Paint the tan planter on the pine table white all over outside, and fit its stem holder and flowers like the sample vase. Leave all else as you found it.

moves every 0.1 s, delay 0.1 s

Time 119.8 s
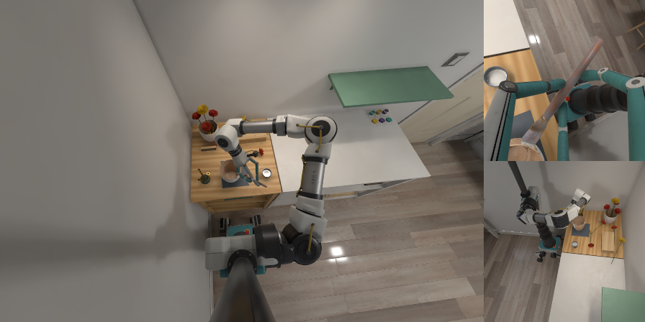C565 R519702314549577459436501424035t500496698i526516699m466516700e569622332

R553524518487515491500
R552526520487516490500
R549531523487515489500
R543535525488514489500
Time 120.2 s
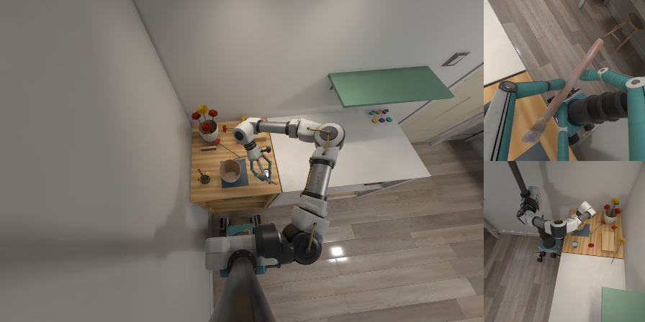C566 R536709319547565441423497436035t500496698i526516699m466516700e580632331

R530538525491510492500
R515537523494506494500e487528509
R502533518e482522509
R495526514e482518508
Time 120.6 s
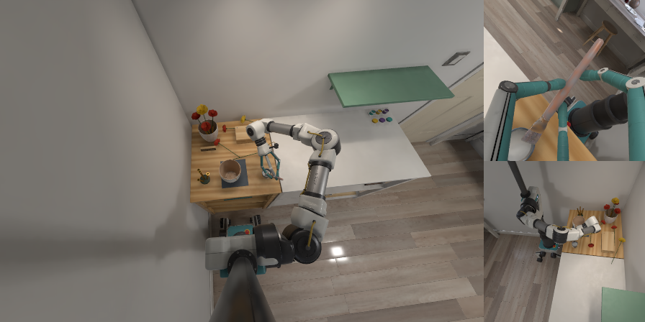C566 R547721327543552427415498448035t500496698i526516699m466516700e580644333

R495514506e492509503
R498500499
R501486491502499501500
R499476485503498502500
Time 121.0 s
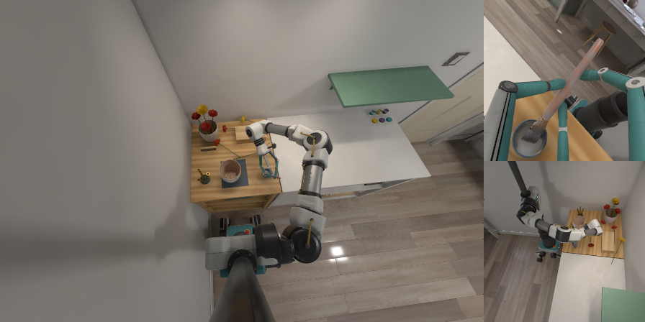C566 R547728330544551426415498448035t500496698i526516699m466516700e576648334

R492469479505494505500
R483466474508489508500
R473468471512483511500
R464471470514479513500
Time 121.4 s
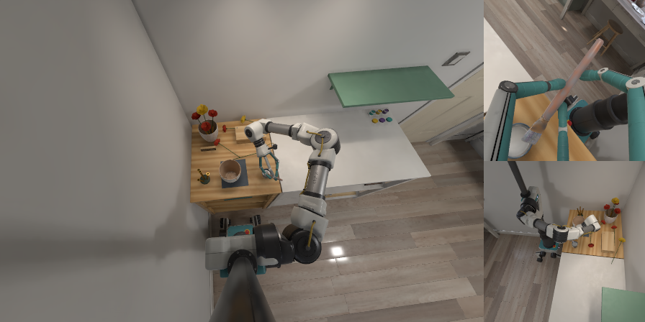C566 R545719325546557432418497443035t500496698i526516699m466516700e581640332

R458476474515476514500
R456480478515476513500
R458484484513479511500e476474500
R461488489510483508500
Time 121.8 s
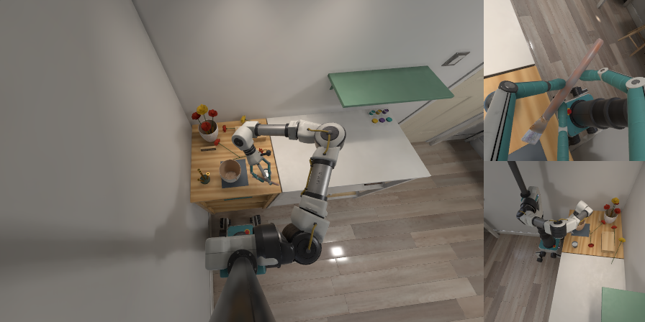C566 R532712318551575457437498422035t500496698i526516699m466516700e578629331

R467494495506489505500
R474501499503493503500
R484503501
hold
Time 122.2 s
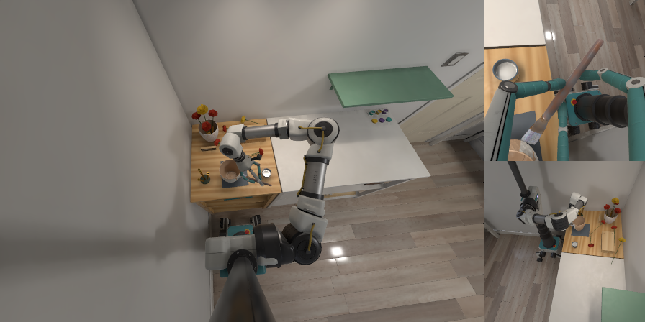C565 R521710317551582473451502413035t500496698i526516699m466516700e569624332

hold
hold
hold
hold
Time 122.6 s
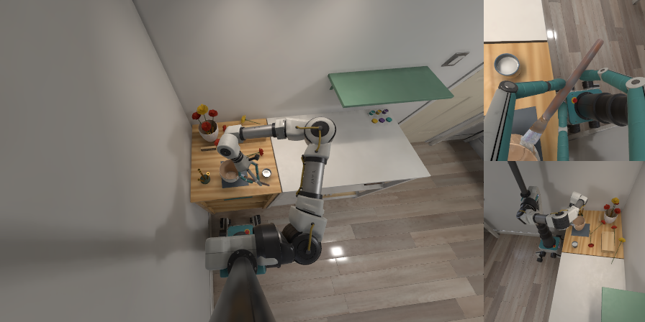C566 R519711317550582474452501412035t500496698i526516699m466516700e567624333

R494498503503499505500
R489498506505499509500
R489499506505499509500
R494504502503499505500
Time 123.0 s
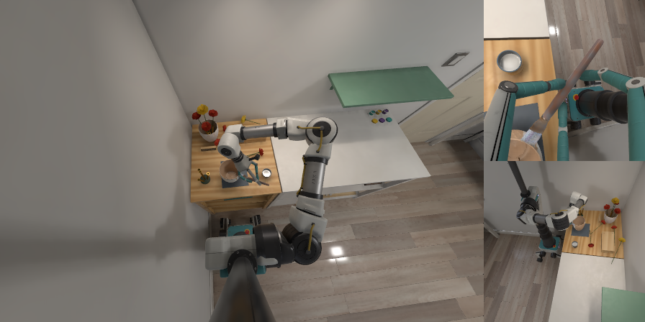C566 R518711318547585476452501412035t500496698i526516699m466516700e569624332

R498513500502499503500
R500521498502500503500
R501527497503500504500
R502530497503500505500
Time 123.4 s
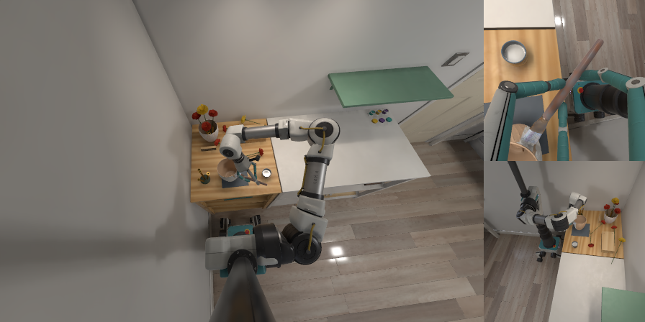C566 R516715319542588479453501412035t500496698i526516699m466516700e571625332

R500531498504500505500
R499532499503500505500
R497533500503500505500
R496533501503500505500
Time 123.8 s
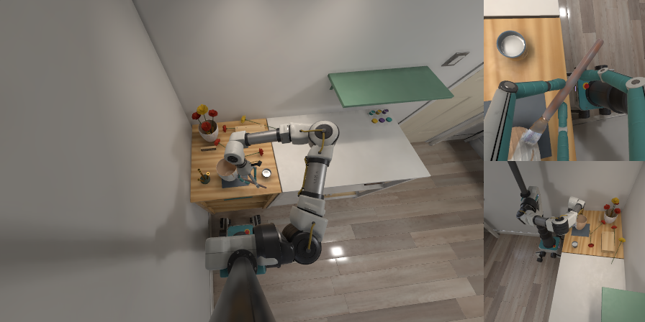C566 R516726319537591483453502412035t500496698i526516699m466516700e573630333

R495534501504500505500e505516503
R494533502504500506500e503515502
R493532502504500505500
R493530503503500505500
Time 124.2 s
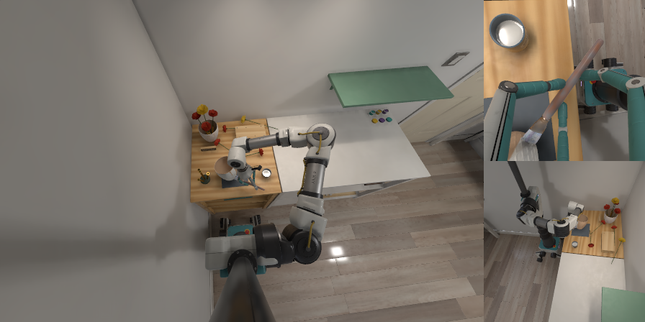C566 R515738320531594486453503412035t500496698i526516699m466516700e574636334

R494524502503500504500
R496516503502499503500
R502507508501493502500
R508502515501487501500
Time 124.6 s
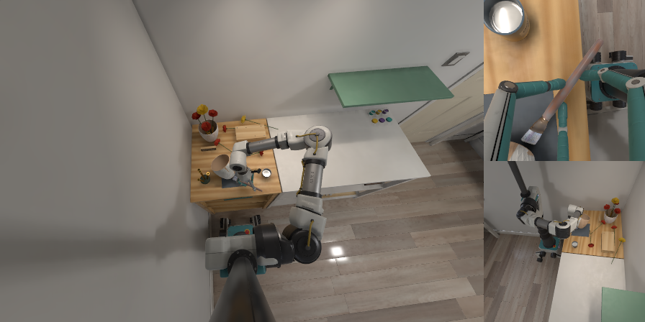C566 R513748321527596489453503412035t500496698i526516699m466516700e574641335

R510500522501482500500
R510499524501481500500
R506499521500483499500
R504497517500487499500
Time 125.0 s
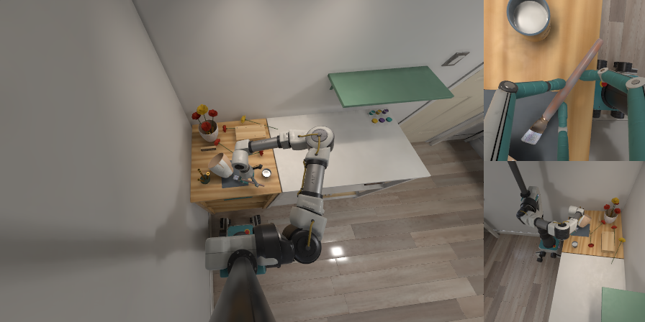C566 R516749328527596495469503405035t500496698i526516699m466516700e576640334

R502491509500492498500
R502482503500496497500
R502473499499499496500
R502468498499500495500
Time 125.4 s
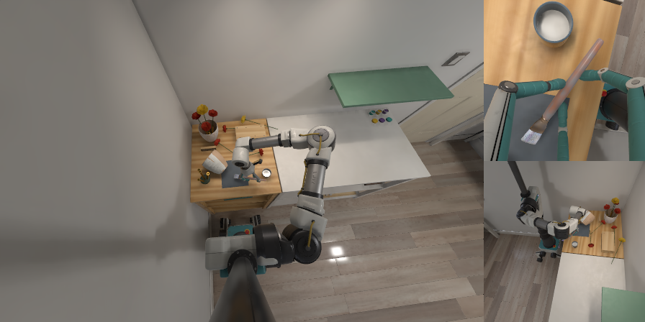C566 R517746333529596498481503402035t500496698i526516699m466516700e576639334

R502465498498500494500e495480497
R501464498498500494500e493480497
R500463499498500494500e493478496
R498463499498500494500e491482497
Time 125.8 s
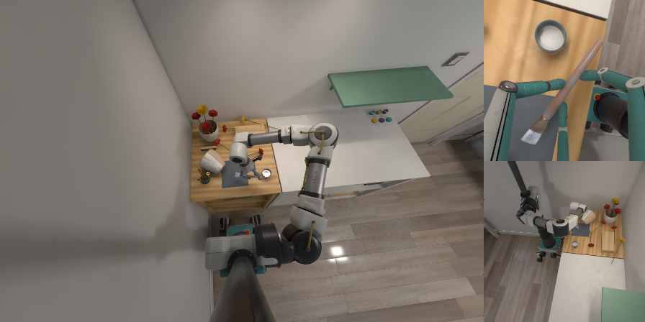C566 R519735333535593496481503402035t500496698i526516699m466516700e574633333

R497461500498500493500e490481497
R495460500498500493500
R493460500499500493500
R492461501499500493500
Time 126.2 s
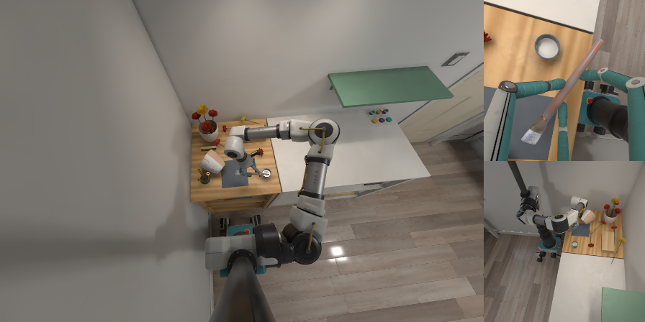C566 R519722333542591494482502402035t500496698i526516699m466516700e571625332

R492462501498500493500
R492464501498500493500
R496466499498500494500e487478493
R499470498499500495500e489472489
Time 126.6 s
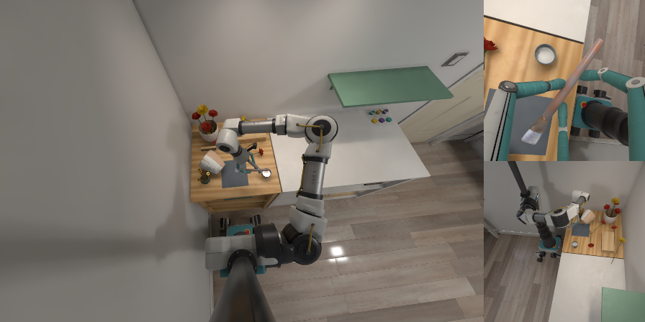C566 R517709334549587492482501402035t500496698i526516699m466516700e565619331

R502479498e494477490
R501489498500500498500
hold
hold
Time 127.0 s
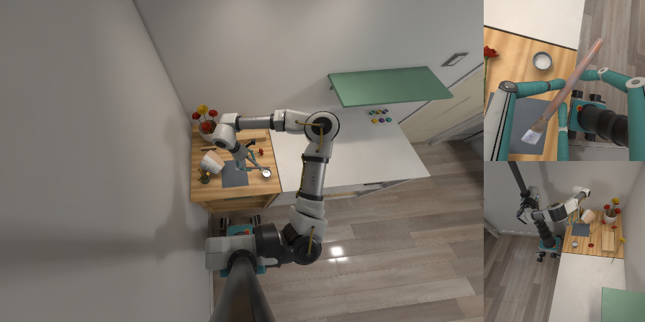C565 R517701334553584491482501402035t500496698i526516699m466516700e563611328

hold
hold
hold
R501517502505508503500
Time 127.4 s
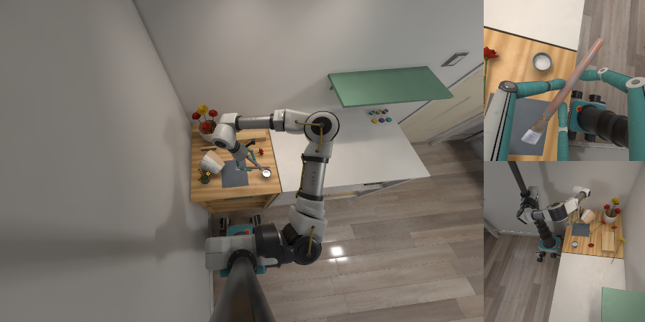C566 R517701333553584491482501402035t500496698i526516699m466516700e562611328

R503536504511517506500
R504552505516527510500
R504558505519534513500
R502558504519538514500
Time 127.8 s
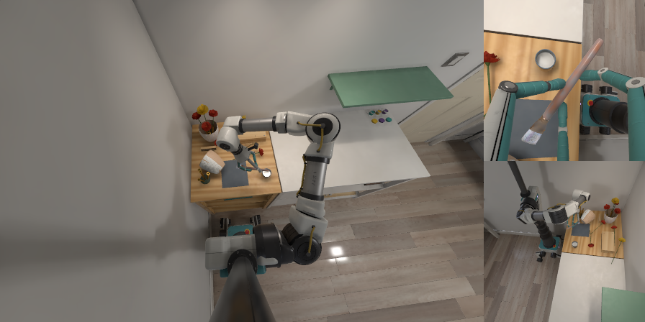C566 R518711335547588492466509406035t500496698i526516699m466516700e566615329

R500558504518540515500e531523500
R498557505516541515500
R496558506514541516500
R495559508512541516500
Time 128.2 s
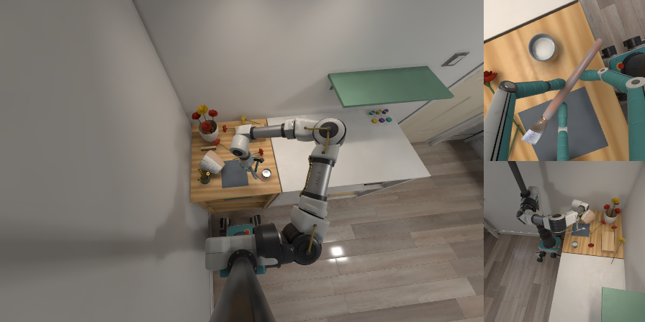C566 R517732337528596494426518435035t500496698i526516699m466516700e576623330

R494560508510539515500
R495552507506530511500
R496542504504519507500
R497529502502509504500
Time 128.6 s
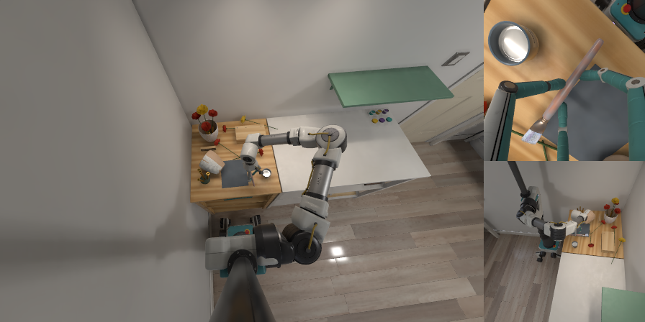C566 R514753340509600498403509477035t500496698i526516699m466516700e582634331

R498519499
R499510499e504512500
hold
hold
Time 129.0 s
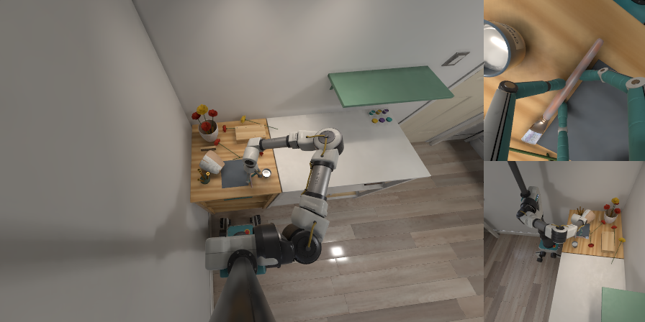C566 R513761340506600498401505485035t500496698i526516699m466516700e583640332

hold
hold
Rt500501500i500499500m505499500
Rt500499500i500500501m500500501
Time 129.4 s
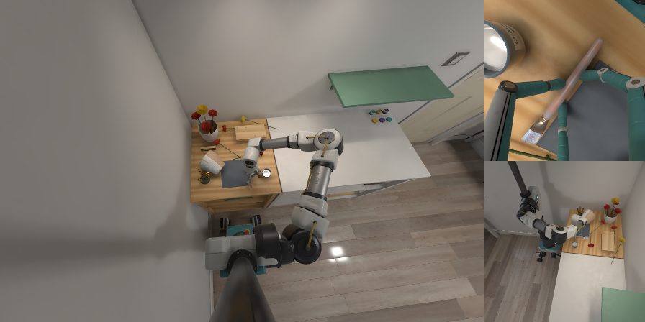C566 R513761340506600499401505485035t500496698i526516699m466516700e584641331

Ri501500500m498500500
Rt500500499i502500499
Rt500499499i503501499m496501499
Rt500498500i503501500m496501500
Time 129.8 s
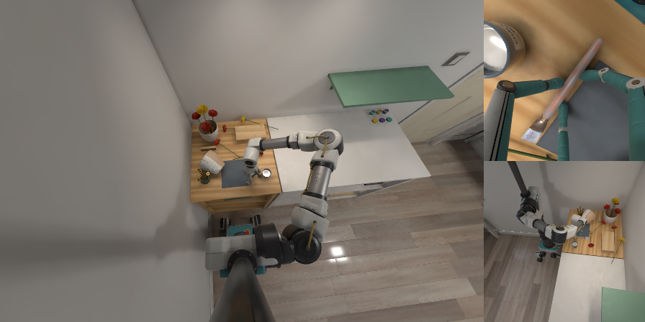C566 R513761340506600499401505485038t500493698i526517699m466517700e583641331

Rt500485501i508503501m492505500
Rt500475501i511505500m488509499
Rt500477501i508504500m488511499
Rt500487501i502501500m489512499
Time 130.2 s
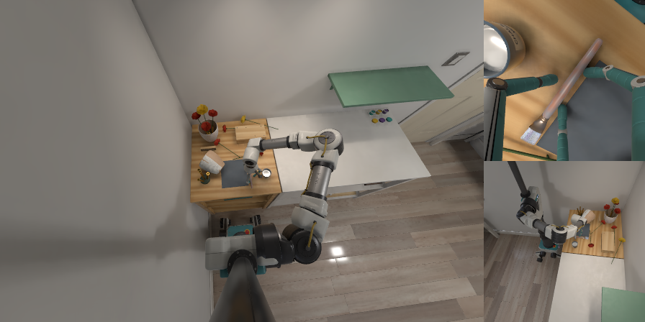C566 R514761340506600499401505485058t500477699i535521699m461519700e584641331

Ri498498501m490512500
R497499500i497498500m490513500
Ri497498500m490514500
Ri497498500m489514500
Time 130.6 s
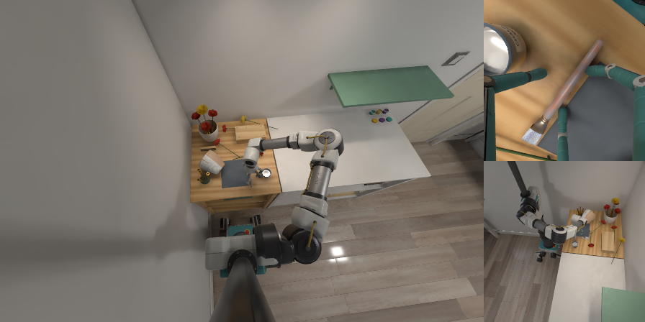C565 R514761340506600498401506485070t500464700i536521700m458521699e583641332

Ri496498500m489515500
Ri497498500m488516500
Rm488517500
Rm487517500
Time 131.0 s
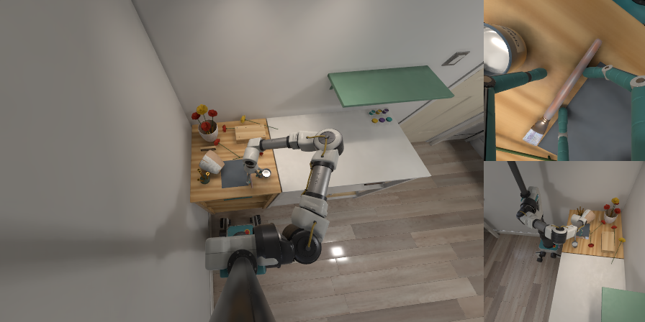C565 R514761340506600498401506485067t500464700i532519700m458522699e583641332

Rm487518500
Rm486519500
hold
Rm485520500
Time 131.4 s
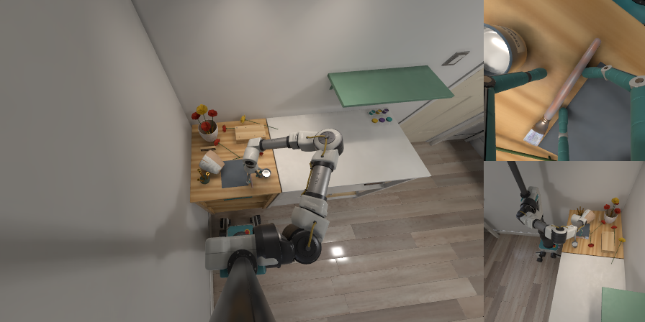C565 R514761340506600499401506485067t500464700i532518700m458522699e583641332

Rm485520500
Rm484521500
hold
Rm484522500
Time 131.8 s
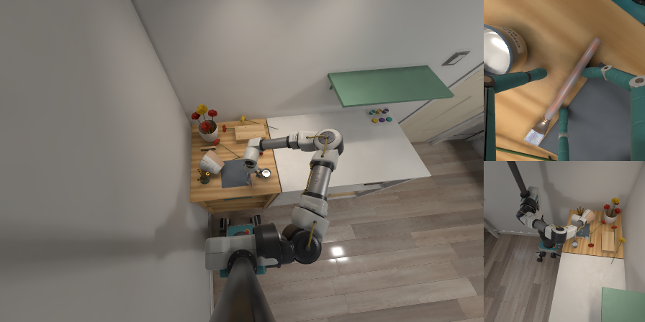C565 R513761340506600499401506486067t500464700i532518700m457523699e582641332

Rm483523500
hold
Rm483524499
Rm482524499
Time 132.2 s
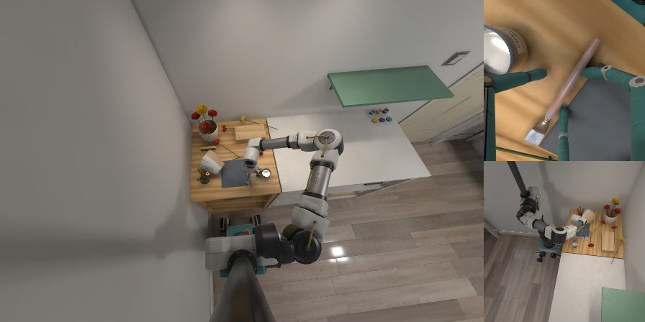C565 R513761340506600499401506486068t500464700i532518700m457523700e582641332

hold
Rm481525499
Rm481525498
Rm481526498
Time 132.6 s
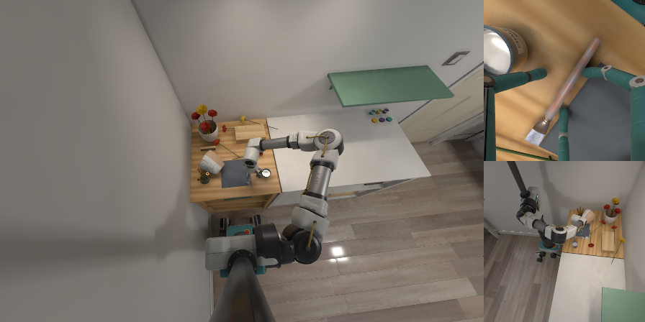C565 R513761340506600499401506486068t500464700i532518700m457523700e582641332

hold
Rm480526498
Rm480527498
Rm479527498
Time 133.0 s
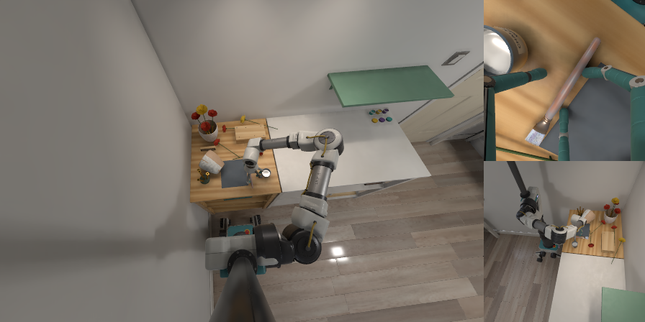C565 R513761340506600499401506486068t500464700i532518700m457524700e582641332

Rm479528497
hold
Rm478528497
Rm478528497
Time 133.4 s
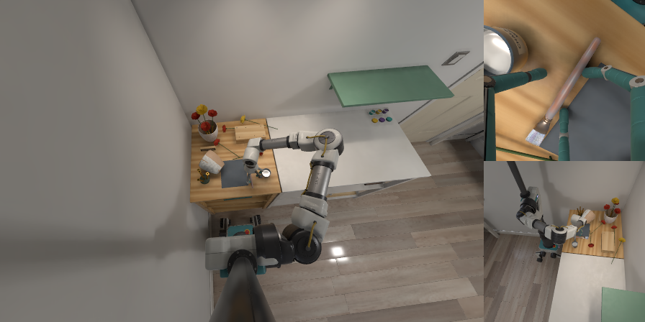C565 R513761340506600499401506486068t500464700i532518700m457524700e582641332

hold
Rm478529497
Rm477529497
hold
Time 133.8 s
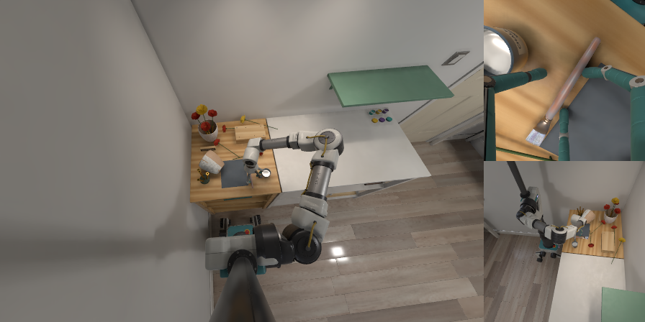C565 R513761340506600499401506486068t500464700i532518700m457524700e582641332

Rm477529496
Rm476530496
hold
hold
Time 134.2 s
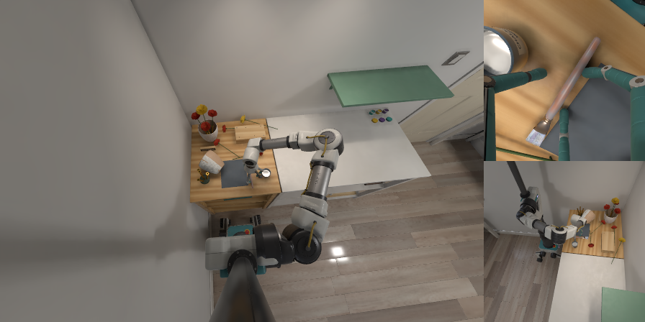C565 R513761340506600499401506486068t500464700i532518700m457525699e582641332

Rm476530496
hold
R493499501
R493497501m475531496
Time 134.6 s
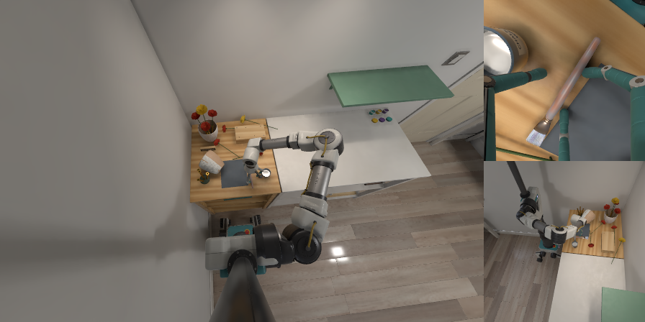C565 R513761340507600499401506486069t500464700i532518700m456525699e582641332

R494491501m484519497
R496481500m515480503
R489467503500498500500m523472504
R476455507500496501500m520477502
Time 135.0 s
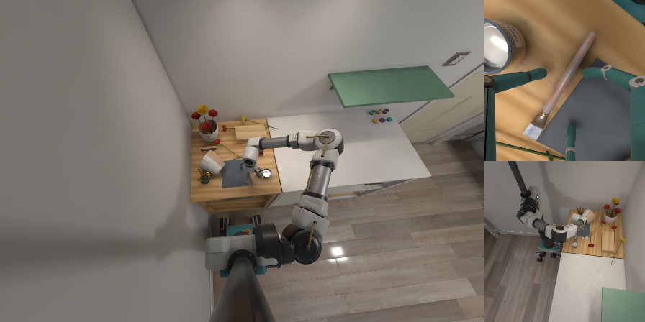C566 R513758340506600499401506485087t500464700i532518700m438547698e583639331

R460448513500494501500m512489500
R448447517500493501500m507495500
R441450519500492501500m505497500
R438453520500491501500m504497500e456483508
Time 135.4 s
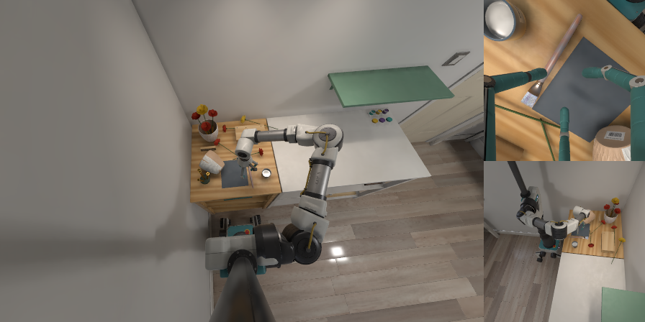C566 R502742345505600499402504479066t500464700i532518700m460523700e577633332

R436456520500491502500m504498500
R434458521500490502500m504498500
R432462522500490502500m504498500
R431466522501490502500m503498500
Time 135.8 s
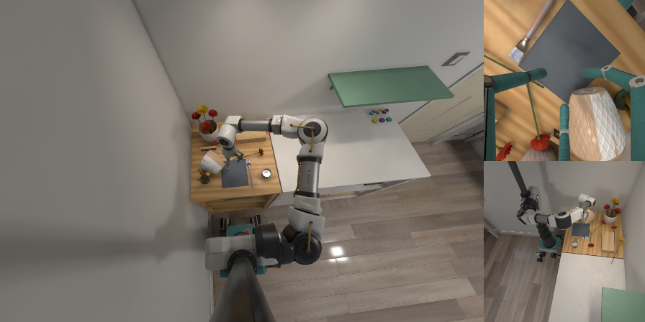C566 R480727352503600499405503469062t500464700i532518700m465520700e561627335

R430469523501491502500
R429472523501492502500m501499500
R431476522501493502500
R435482521501494501500
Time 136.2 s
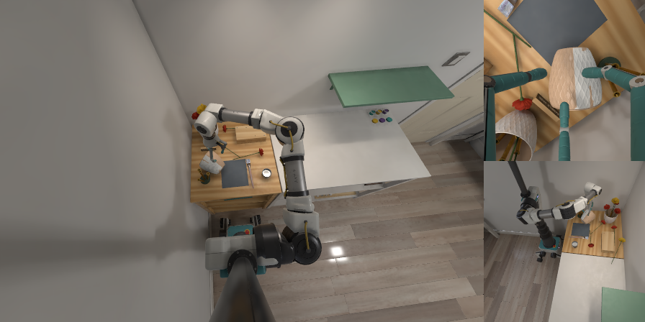C566 R457716361502600499409501458060t500464700i532518700m468519700e539628335

R448491516501495501500
R466502510
R483507505
hold
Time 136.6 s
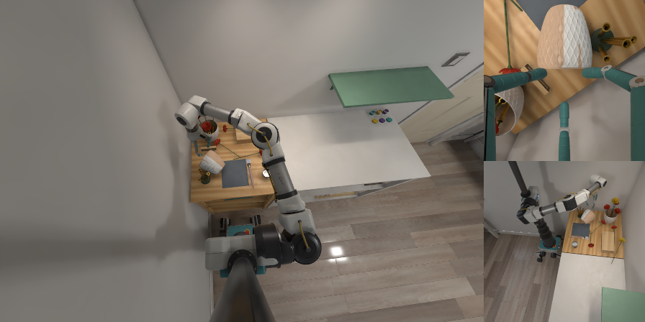C566 R439712367501600499412500452060t500464700i532518700m468518700e520632333

hold
hold
hold
hold
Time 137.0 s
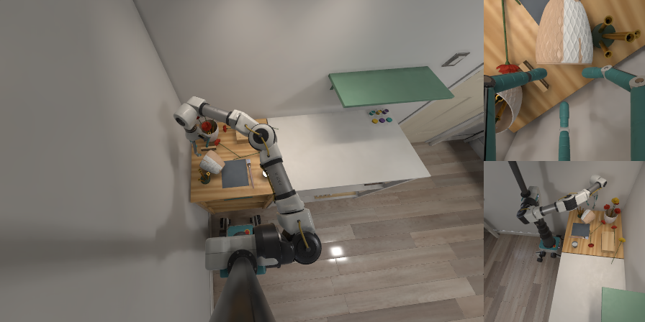C566 R437714367501600500412500452060t500464700i532518700m468518700e519633333

hold
hold
R500500498
hold
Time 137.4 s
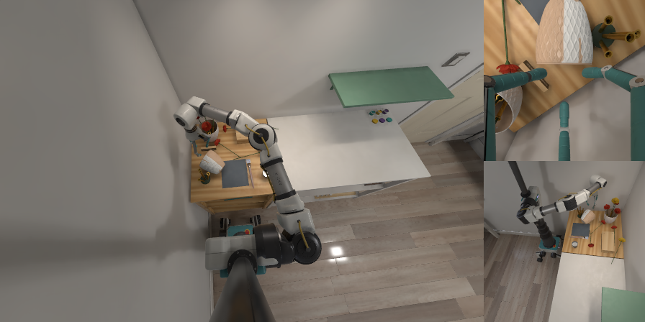C566 R437714367500600500412500452060t500464700i532518700m468518700e519633333

hold
hold
Rt500484500i513508500m511494500
Rt500477501i520512501m510494502
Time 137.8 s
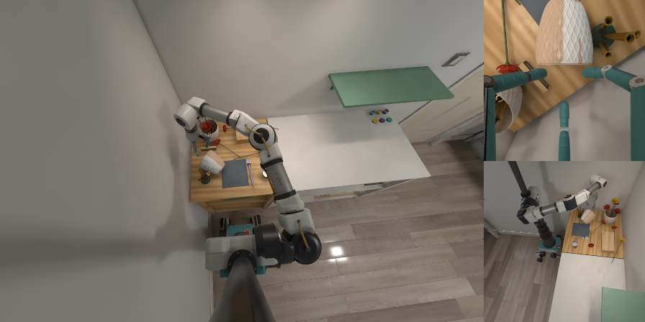C566 R437714367500600500412500452060t500464700i532518700m468518700e519633333

Rt500478500i520512500m510494501
Rt500485501i515509500m511493500
Rt500489501i512506500m513493499
Rt500491501i509505501m513493499
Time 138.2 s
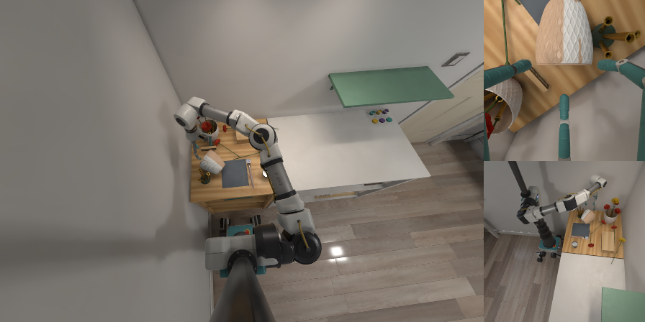C566 R437714367500600500412500452085t500437700i555532700m482510701e519633333

Rt500491501i508504501
Rt500491500i507504500
Rt500490500i507504500
Rt500490500i507504500
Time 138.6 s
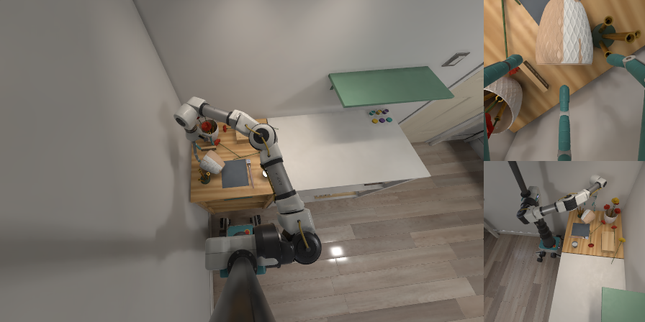C566 R437714367500600500412500452094t500424702i567538701m494504700e519633333

Rt500491500i507504500
Rt500490498i507504499
Rt500490498i507504499
R499500499i507504499
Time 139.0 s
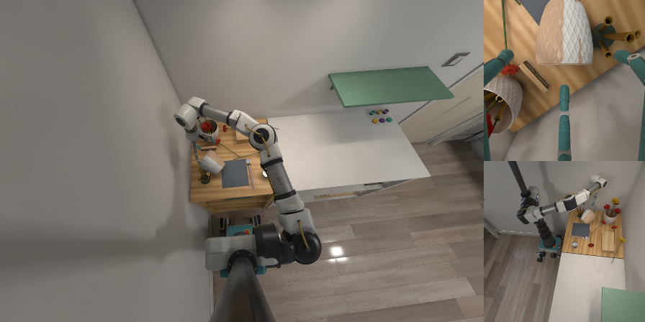C566 R437714367500600500412500452110t500410701i576544701m494503700e519633333

R499505499i505503499
R499511499
R500517499
R500520498
